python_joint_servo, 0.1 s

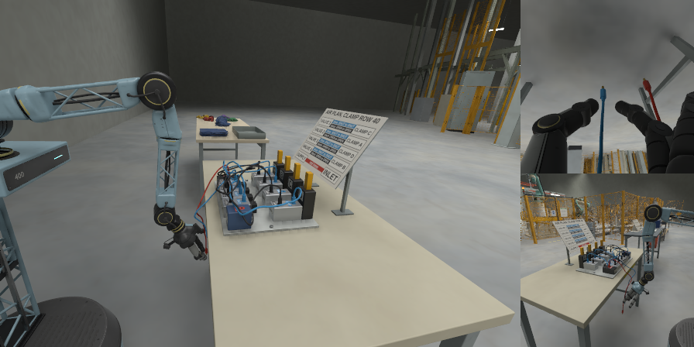R joints -5 73 4 114 -3 -38 -87, 673 112 597, 51 14 -85, -12 99 10, 27, tips 0 -26 176, 30 123 158, 0 24 178, -30 122 159. Torso joints 550. Base. Camera 681 -839 1309, 24 92 -32, 97 -23 5
arm.servo_j([-0.085, 1.276, 0.066, 1.987, -0.061, -0.666, -1.518])
arm.gripper.move(0.027)
arm.move_thumb(0.000, -0.026, 0.176)
arm.move_index(0.030, 0.123, 0.158)
arm.move_middle(0.000, 0.024, 0.178)
arm.move_ring(-0.030, 0.122, 0.159)
torso.move(0.550)
base.move(0.000, 0.000, 0.000)

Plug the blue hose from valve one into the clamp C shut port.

arm.servo_j([-0.039, 1.339, 0.071, 1.911, -0.178, -0.647, -1.523])
arm.gripper.move(0.026)
arm.move_index(0.030, 0.125, 0.156)
arm.move_middle(0.000, 0.023, 0.178)
arm.move_ring(-0.030, 0.126, 0.155)
